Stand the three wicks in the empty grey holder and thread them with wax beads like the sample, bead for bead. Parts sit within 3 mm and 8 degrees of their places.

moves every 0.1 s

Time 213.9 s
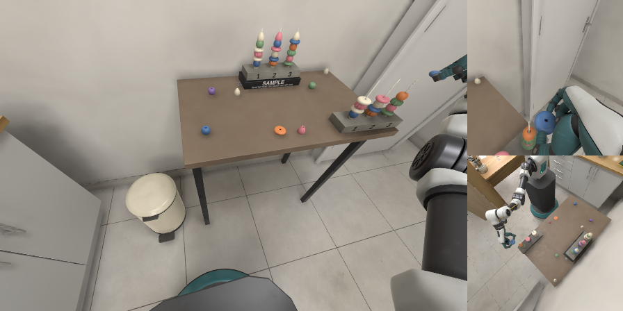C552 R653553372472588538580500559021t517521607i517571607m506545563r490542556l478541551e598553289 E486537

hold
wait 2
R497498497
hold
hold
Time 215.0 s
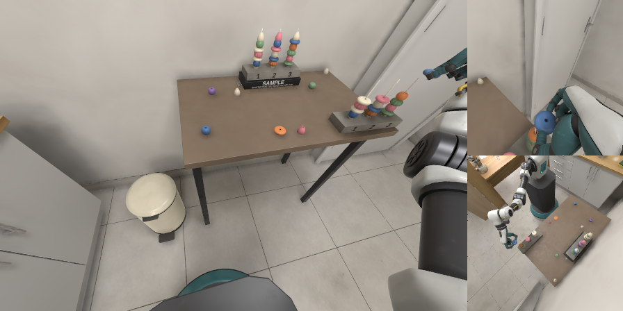C552 R650554376472588538580500559021t517521607i517571607m506545563r490542556l478541551e596553291 E486537

R491505506
R496507501
R498509499
R499511498
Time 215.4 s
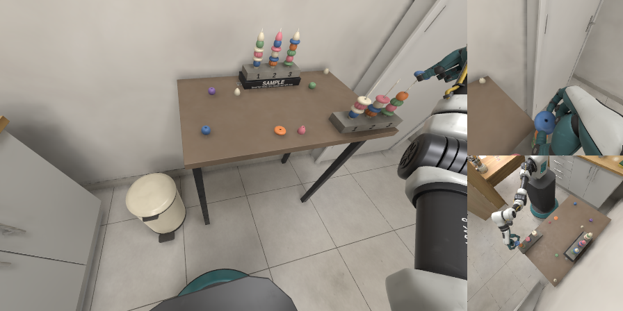C552 R648557378472588538581500559021t517521607i517571607m506545563r490542556l478541551e596555292 E486537

R499517498
R499523498
R499524498
R499519498
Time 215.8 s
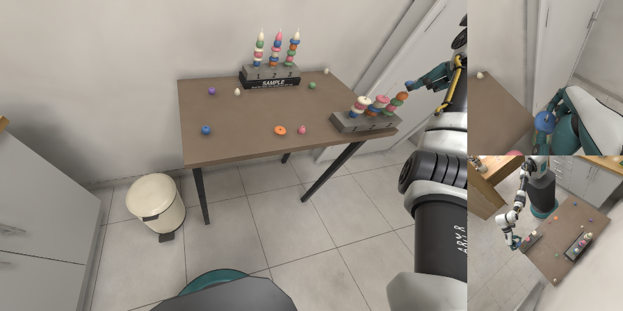C552 R648566378472588538581500559021t517521607i517571607m506545563r490542556l478541551e599563288 E486537

R499510498
R498504498
R498500498
hold
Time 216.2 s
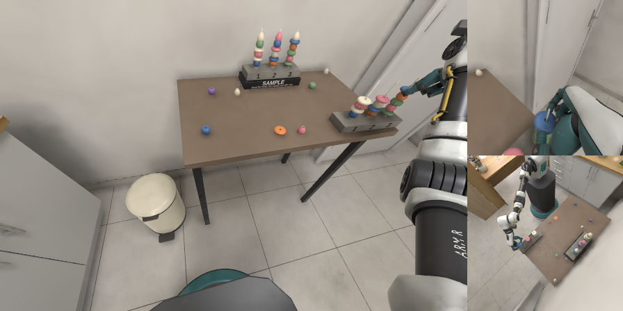C552 R648569378472588538580500559021t517521607i517571607m506545563r490542556l478541551e600565286 E486537

hold
Rt499506498r499501499l500501500
hold
Rt499503499i500497499
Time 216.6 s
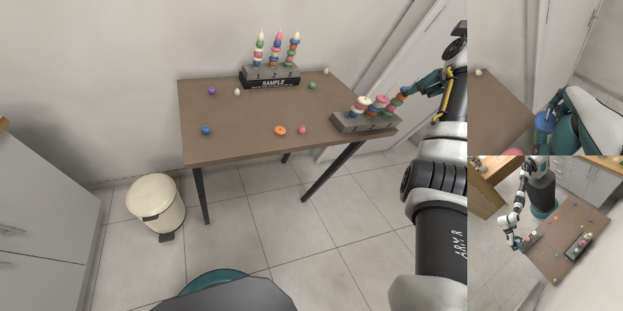C552 R648569378472588538580500559021t516522607i517571607m506545563r490543556l478542551e600565286 E486537

Rt501500500i500499500r501499500l500499500
Rt501498500i500502500
Rt499496500i500504500
Rt498493501i499506499m500499503r500499502l501499502
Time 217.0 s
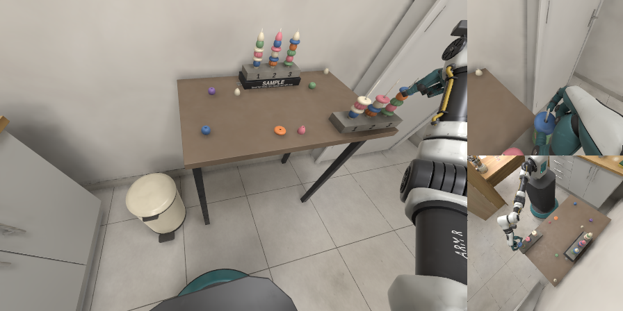C552 R648569378472588538581500559026t516519607i517574608m506545563r491542556l478541551e600565286 E486537

Rt499495501m500500506r500499503l501498503
Rt500498500m500500506r499499507l501499505
Ri500501500m500500506
R499494498m500499505l500500502
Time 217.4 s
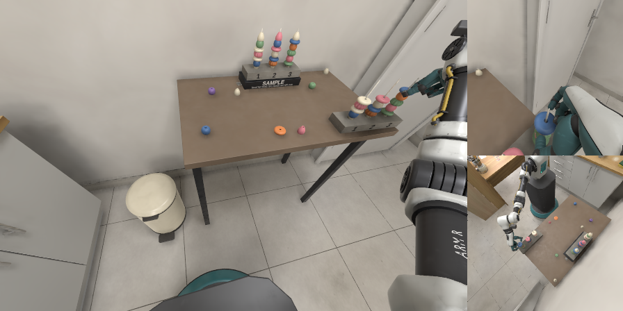C552 R648569378472588538580500559031t516515607i516578607m506544570r490540562l479540556e600565286 E486537

R498486498m500499504r500500502l500500502
R496478497m500500503r500500502
R493474496500499500500r500500502l500500502
R491473495500498499500r500500502l500500502
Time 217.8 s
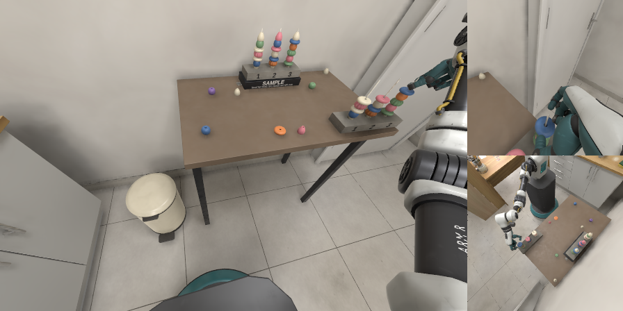C552 R646562378472588538580500560031t516515607i516578607m506544574r490540565l478540558e598561288 E486537

R487474495500496499500
R485478495500496500500
R485484495500497500500
R489490496500498500500
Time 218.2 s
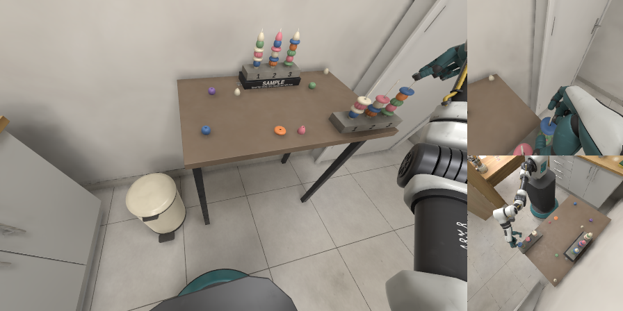C552 R641555376471589536577500563031t516515607i516578607m506544574r490540566l478540559e597559290 E486537

R493494497500498500500
R496496498
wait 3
Rt500500501i500501502
Rt501496508i499506510
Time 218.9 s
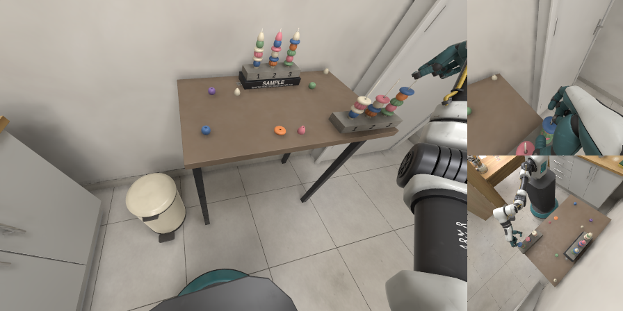C552 R640554376470588536576500565031t516515607i516579608m506544574r490540566l478540559e597559290 E486537

Rt502487514i498516516
Rt497478515i499521514
Rt498478508i501516507
Rt499486502
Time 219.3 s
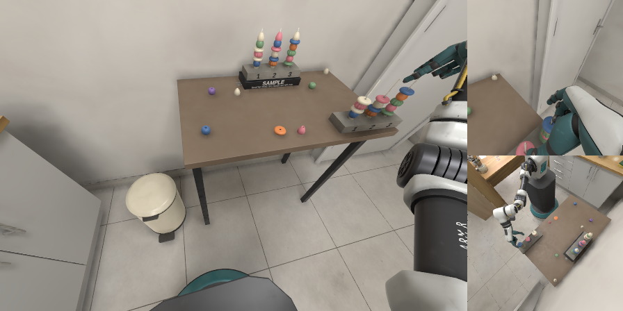C552 R640554376470589536576500565063t515494624i514602625m506544574r490540566l478540559e597559290 E486537

Rt500493499i501504499
hold
hold
R492493497500499500500t500512501i500488501
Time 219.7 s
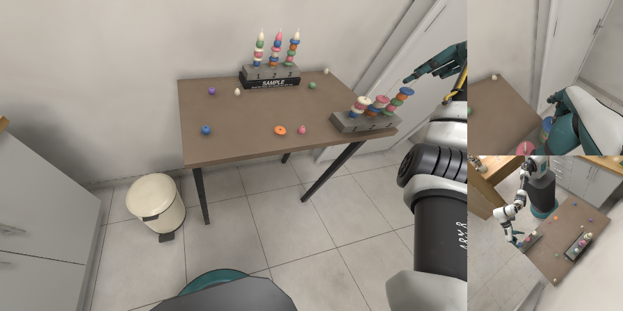C552 R640554376470589536576500564071t515488623i515603625m506544574r490540566l478540559e597559290 E486537

R484489496499497499500t500517502
R470487495499493499500t500516501i500488500
R458489494499491499500t500512500i500490499
R448493493499489499500t500512500i500489500
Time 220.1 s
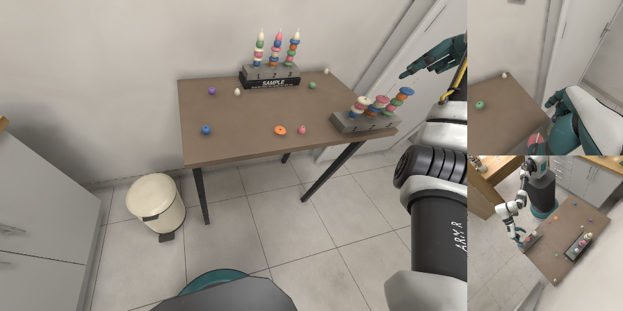C552 R630550375469589532571500570045t515506625i515588625m506544574r490540566l478540559e596561290 E486537

R443496493499488499500t500511500i500488500
R440500494499487500500t500505500i500496500m500500499
R440504495500487500500i500496500m500499500
R440507496500487501500t500502500m500499500
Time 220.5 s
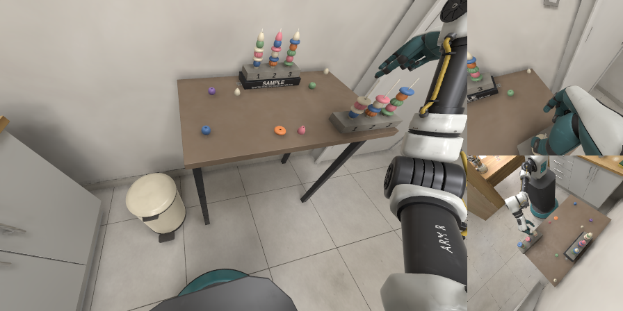C552 R611550373466590527561500579031t515515625i515579625m506544574r490540566l478540559e595569289 E486537

R441509495500488501500t500500499
R442511495500489502500t500506499i500493499m500500498r500500499l501500499
R442513495501489502500t500502500i500498500m500501500r500499500l501499500
R443514494501489503500t500506500i500494500m500501499r500500499l501500499
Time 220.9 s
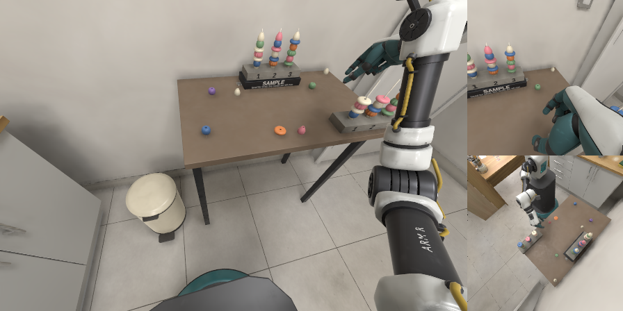C552 R585556372460589521546500589024t515519624i515573625m506543573r490540565l479539559e591577290 E486537

R444515493501489503500t500499501i500503501m500500501r500500501l500500501
R444515492501489503500t500498500m500500501l500500501
R444516492501489503500
R444517491501488504500
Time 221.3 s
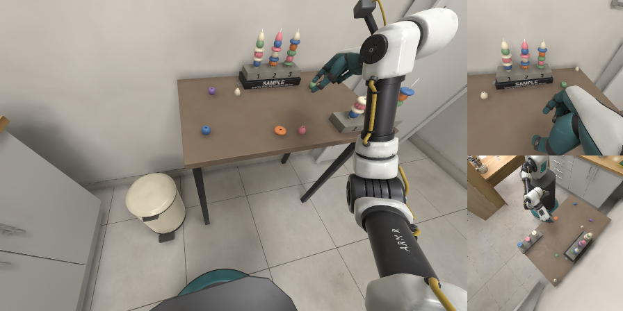C552 R562562369454587516533500594027t515518624i516576626m506544574r490540566l479539560e583586291 E486537

R445517490501488504500
R445517489501489504500
R444517488501489504500
R444517488500489504500
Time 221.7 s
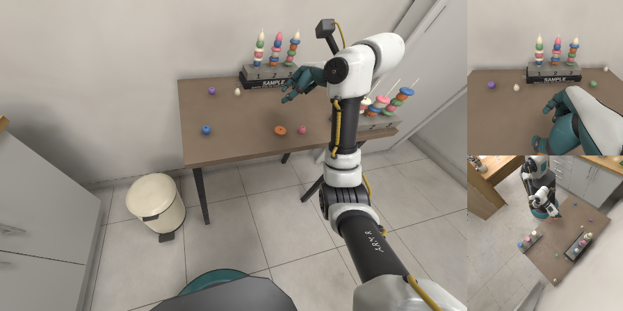C552 R541570365448585510518499598028t515517624i515576626m506544574r490540566l479539560e570596291 E486537

R446517487500488504500
R445517487500488504500
R445517487500489505500
R444517487500489505500
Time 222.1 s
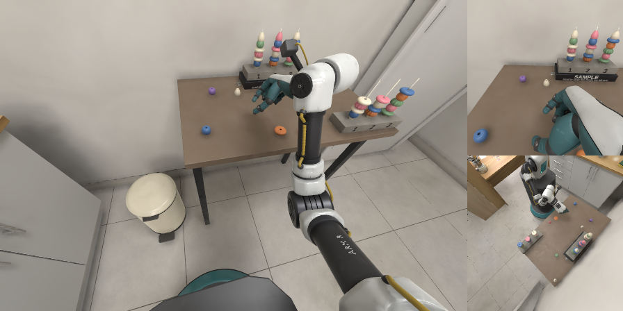C552 R519577361442581501502500600028t515517624i515576626m506544574r490540566l479539560e551604289 E486537

R446516486500489504500
R449515487500489504500
R454512488500490504500
R465509491500493503500
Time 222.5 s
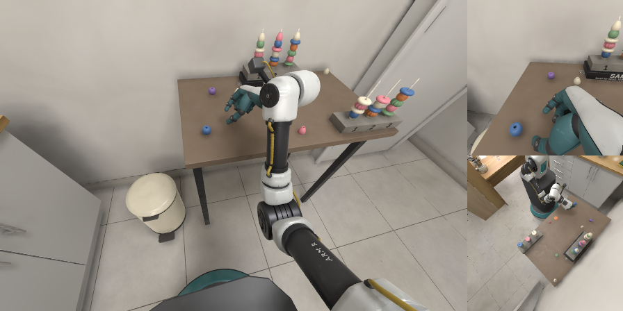C552 R499583356438578492488500599028t515517624i515576626m506544574r490540566l479539560e533608284 E486537

R475506493500495502500
R485503496500497501500
R492500497
R497499498500499500500
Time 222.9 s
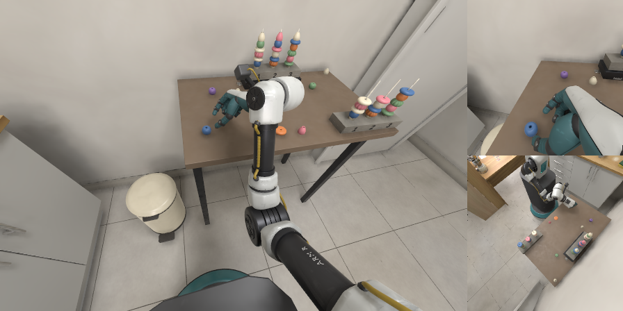C552 R492586354437577489483500598028t515517624i516576626m506544574r490540566l479539560e526609282 E486537

hold
hold
R499498499
hold
R495502499
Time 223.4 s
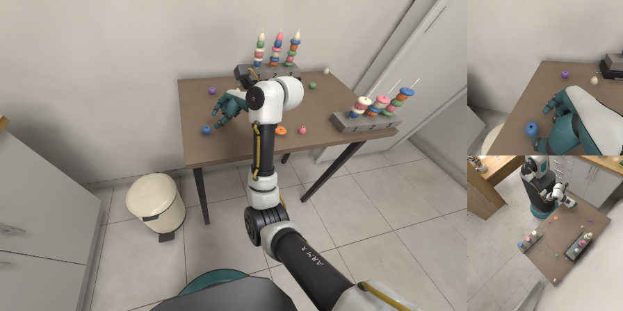C552 R492586354437577489482500598028t515517624i516576626m506544574r490540566l479539560e526609282 E486537

R489509498
R484516497
R483519496
R486519497
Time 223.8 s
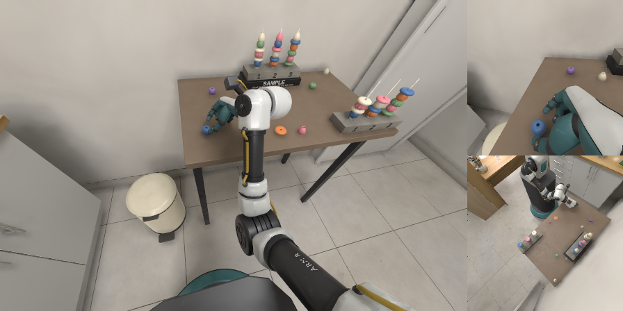C552 R486592354437577489482500598028t515517624i516576626m506544574r490540566l479539560e521611278 E486537

R491516497
R495511498t500503500i500496499
R497505499t500507499i500492498m500500498r500500498l500500498
R498502499t500502500i500497499m499500500r500500499l501500500
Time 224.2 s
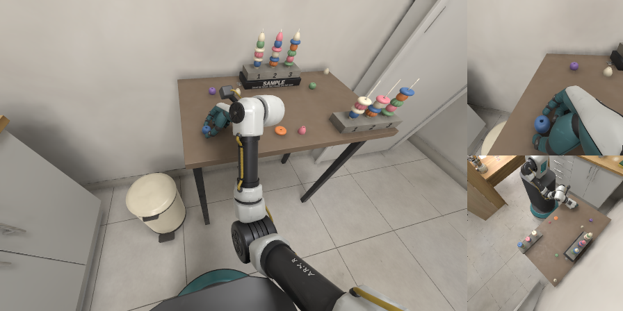C552 R484597353437577489482500598021t515521624i516571625m506544573r490540565l479539559e518613274 E486537

Rt500505500i500495500m500500499r500500499l500500499
Rt500499501i500503501m500500501r500500501l500500501
Ri499503501
R500498499
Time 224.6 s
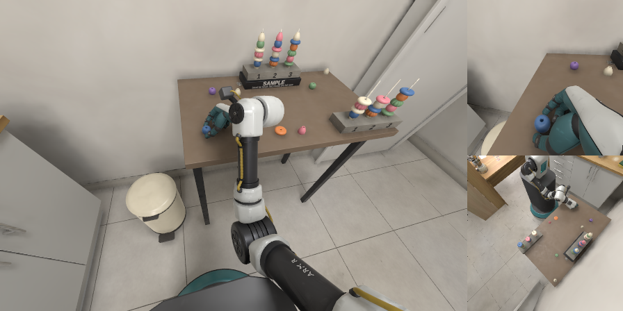C552 R484597353437577489482500598021t515521624i515572625m506543574r490540566l478539559e518613274 E486537

hold
hold
R500498499
R501498500
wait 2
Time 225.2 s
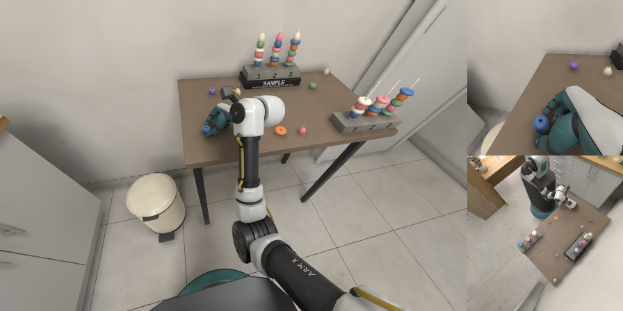C552 R485597354437577489482500598023t515521625i515573626m506544574r490540566l478539559e519613274 E486537

hold
R498498499t500501500i500498500
R497498498t500506500i500494500
Ri500494500
Rt500506500i500493500
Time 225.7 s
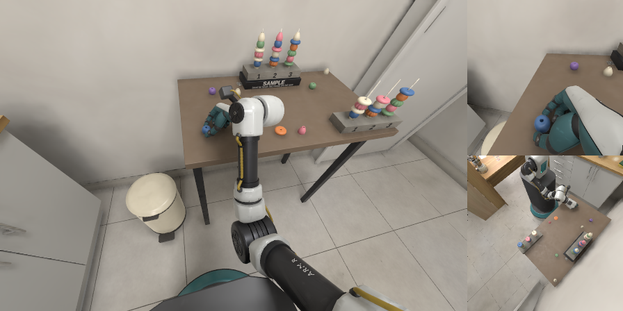C552 R484597353437577489482500598016t515525625i515569626m506544574r490540566l478539559e518613274 E486537

Rt500502500
Rt500504499i501494499r500500499
Rt500509497i501491497m500500497r500500497l501500498
R500498500t501513496i502488496
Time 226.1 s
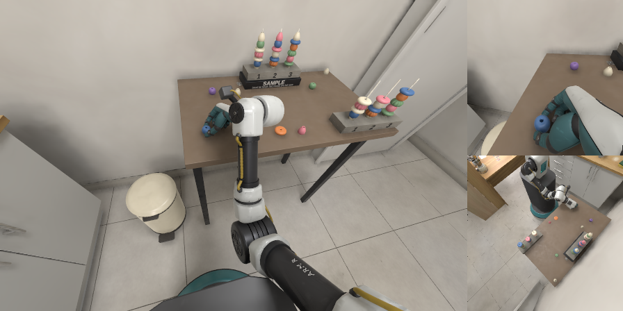C552 R484597353437577489482500598015t515525625i515567626m506544574r490540566l478539559e518613274 E486537

R506493500500502500500m500500497r500500497l501501497
R514487501500505500500m500500497r500500497
R528482502500509500500i501488497m500500497r500500497l501500498
R539480504500513499500m500500497r500500497l500500498
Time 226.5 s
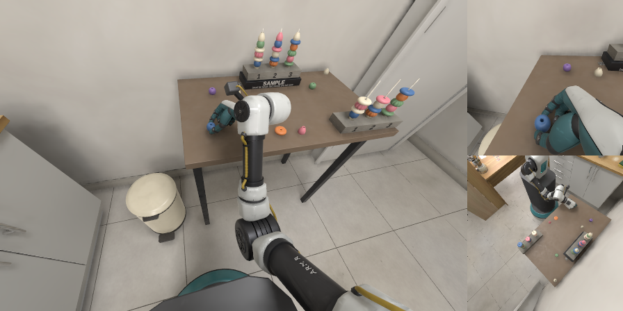C552 R490593354436577492488500599014t515527624i516567625m506544569r490540562l479540556e522613276 E486537

R549479505500516499500t501510498i501490498m500500497r500500497l500500498
R553478506500517499500t501506499i501493499m500500497l500500498
R555477506500518499500t501505499i501494499r500501498l500501498
R554476506500518499500r500502499l500501499
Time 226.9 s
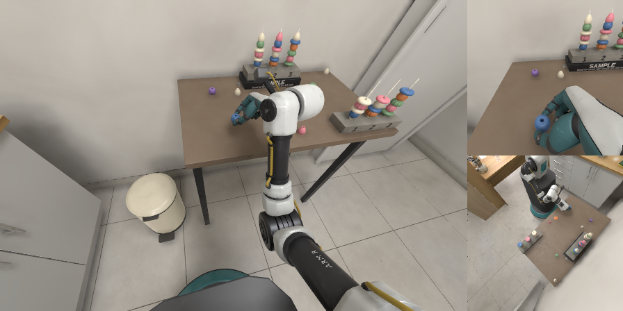C552 R507587357437577505508500600014t515526624i515567626m506544566r490540559l479540554e538613281 E486537

R554475505500518499500
R554475505500518499500m500500501r500501501l500500501
R554475505500518499500
R553475505500518499500
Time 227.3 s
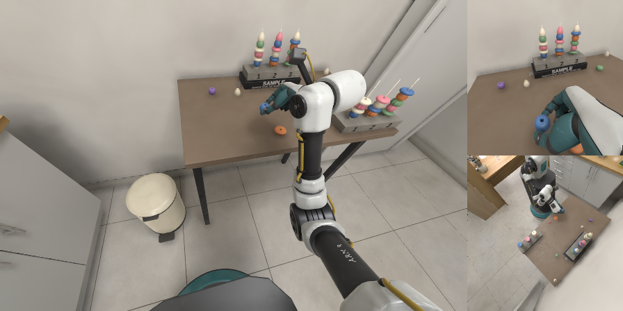C552 R532577360441578522535500594014t515526624i515567626m506544566r490542559l478541554e559608284 E486537

R553474504500518499500
R553473504500518499500
R553473503500518499500
R553474503500518499500
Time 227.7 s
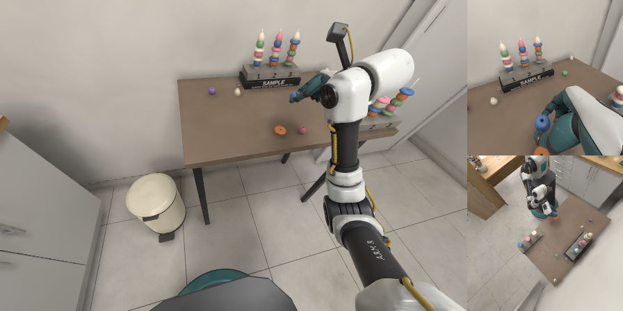C552 R551568362448579534554500584014t515526624i515567626m506544566r490542559l478541554e577598285 E486537

R553474503500518499500
R554475502500518500500
R553476501500517500500
R554476500500517500500
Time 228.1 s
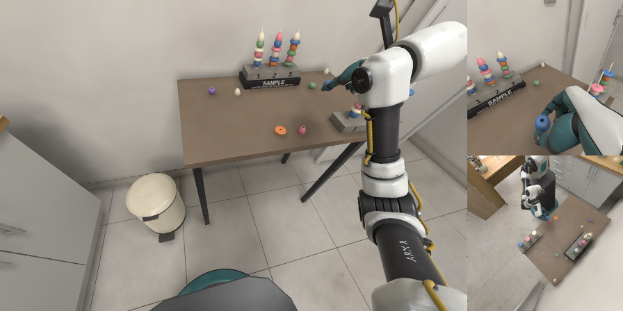C552 R575558364459579546575500566014t515526624i515567626m506544566r490542559l478541554e592587283 E486537

R554477500500518500500
R554479500501518500500
R555481499501518500500t501506499
R556484499501518500500
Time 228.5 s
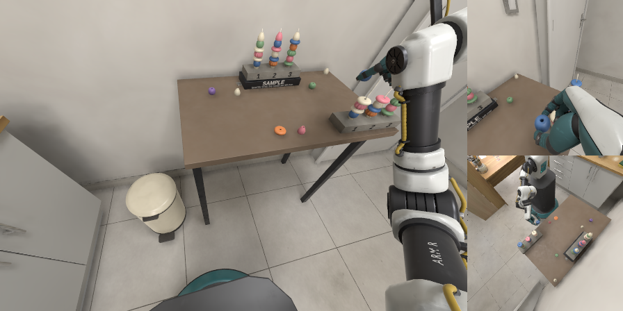C552 R598550364471579555589500546014t515526624i515567626m506544566r490542559l478541554e601578280 E486537

R556487499501518500500
R556491500502518500500t501508499i501492498
R552496500502516500500m500501499r499500499l500500499
R548501501502515500500t501510498i501491498m500501498r499501498l500501498
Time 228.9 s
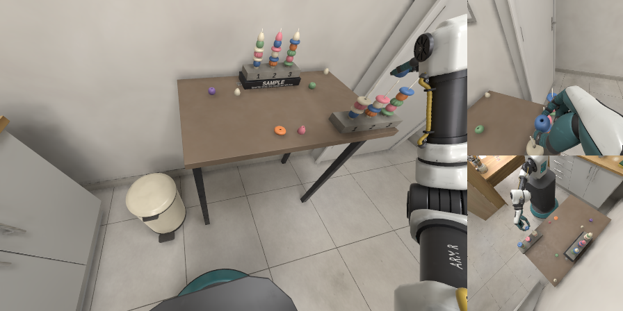C552 R620547365484577561597501524014t515526624i515567625m506544566r490542559l478541554e605573277 E486537

R537503501501512499500t501511498i501490498
R525504501501509499500t501512497i501489497m500501498r500501498
R513502500i501488497l500500499
R507500499501503500500
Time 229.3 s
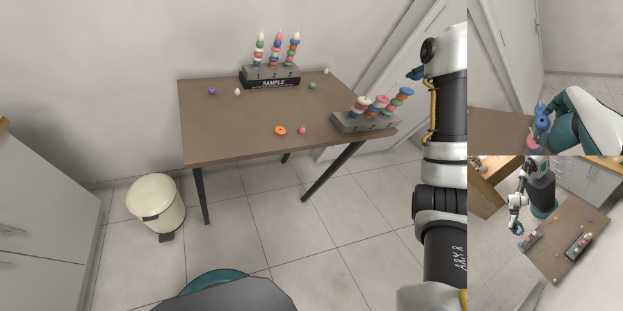C552 R632549366492577564599500512014t515527624i515567625m506545564r490543557l478542552e606572277 E486537

Ri502488497m500500499
Rt501508498i501492498
Rt501505499i501495499m500499501
Rm500499502r500499501l501500501
R499498499m500499503r500499502l501499502
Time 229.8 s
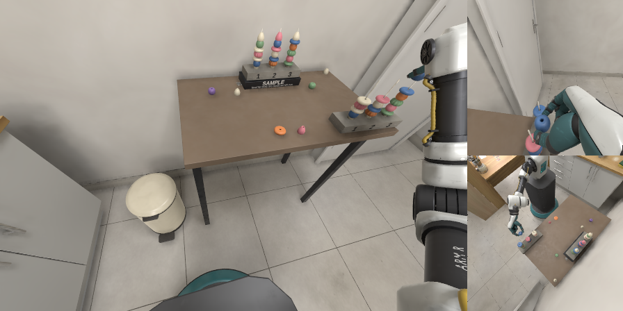C552 R633549366493576564599500511015t516526624i515567626m506544564r490543557l478541551e606572277 E486537

R498498503t500506499
R495499510
R492500515
R490502517
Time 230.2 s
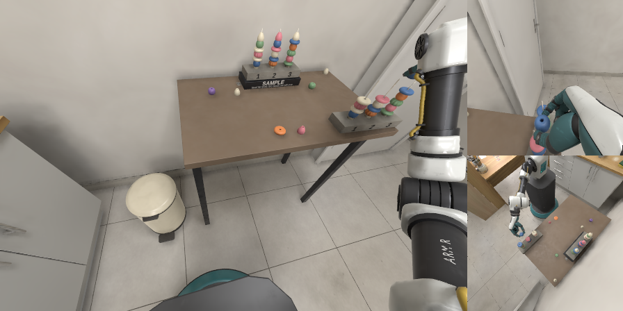C552 R632550369493577564599500511015t515526625i515567626m506544566r490542558l478540553e600574283 E486537

R493504513
R496507506
R499509500
R500511498
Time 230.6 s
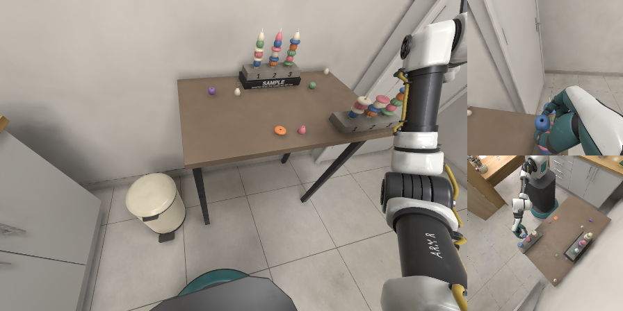C552 R630553373493577564599500511015t515526625i515567626m506544566r490542558l478540553e597576285 E486537

R500517498
R499526499
R499529499
R499527499
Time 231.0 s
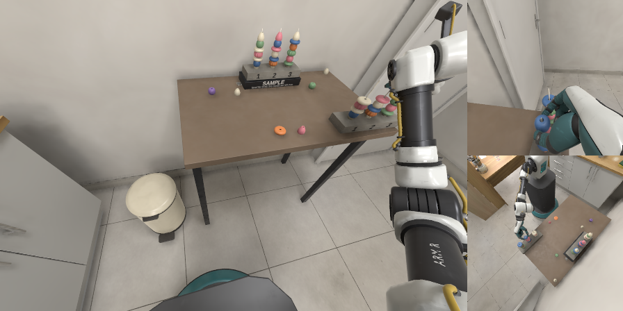C552 R630563373493577564599500511015t515526625i515567626m506544566r490542558l478540553e601580278 E486537

R499518498
R499510498
R499502498
hold
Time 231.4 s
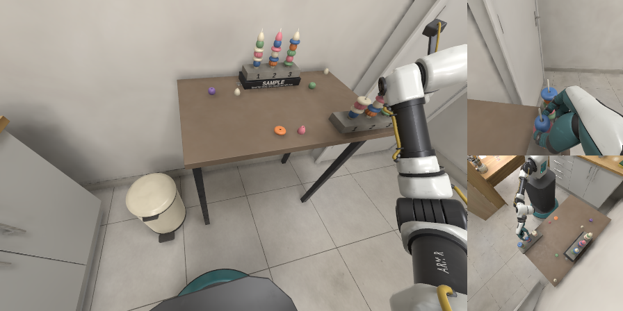C552 R630568373493576564599500511015t515526625i515567626m506544566r490542558l478540553e604581274 E486537

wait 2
Rt500503499i500497499
Rt500499500i500499500
Rt500498500i500502500
Rt500496500i500504500
Rt500495500i500506500m500500502r500500502l500500502
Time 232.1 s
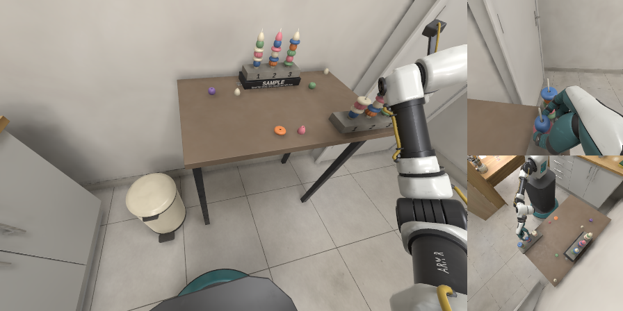C552 R630568373493576564599500511018t515524625i515569626m506544566r490542558l478540553e604581274 E486537

Rt500497500i500504500m500499505r500499504l500500503
Rm500500506r500499505l500500503
Rm500500505r500499504l500500503
R499494499t500498500i500502500m500500504r500499503
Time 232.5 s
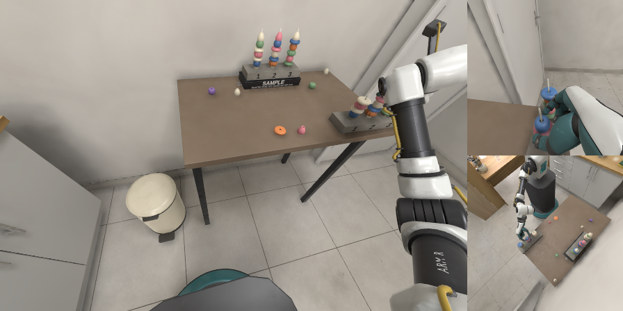C552 R630568373493576564599500511023t515520624i515573626m507544572r490541563l478540557e604581274 E486537

R499486499r500500502
R500476501t500499500i500500499r500500502l500500501
R500468503i500499500
R500465507t500501500
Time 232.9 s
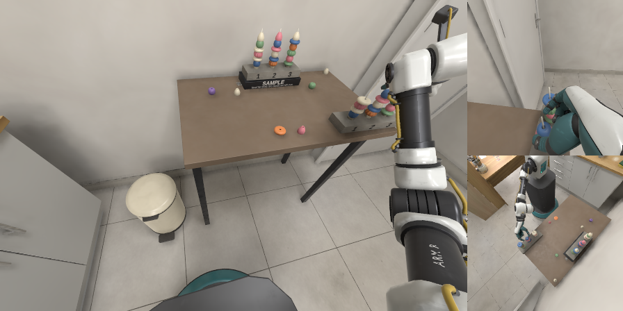C552 R630561374493576564599500511024t515519624i515574625m507543574r490540566l478540558e599579280 E486537

R501464513500501500500l501499501
R504467517500503500500
R506471517500504499500
R508477513500504499500
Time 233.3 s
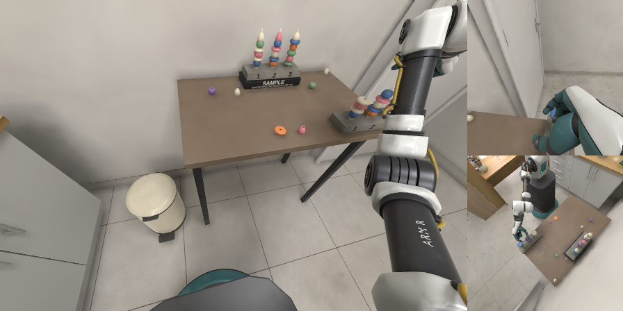C552 R632549380494577564600500508024t515520624i515574626m507543574r490540566l479539559e587570295 E486537

R507482508500504499500
R505487504
R502492501
R501496500501501500500
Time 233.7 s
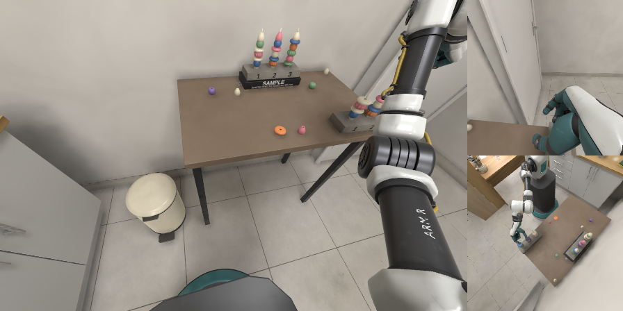C552 R635544383497577564600500505024t515520624i515574626m507543574r490540566l479539559e583563299 E486537

R500498499
hold
hold
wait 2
R498498498
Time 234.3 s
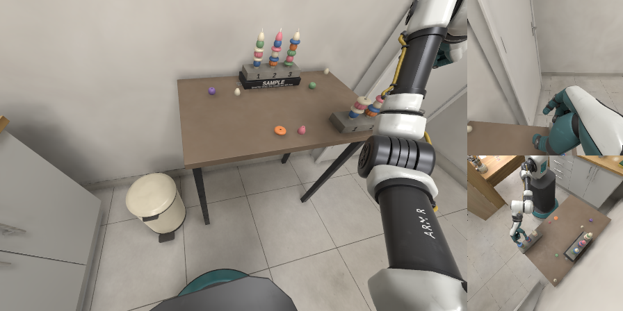C552 R635544383497577564600500504024t515520624i515574626m507543574r490540566l479539559e583563299 E486537

hold
hold
R499498498
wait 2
B502499501
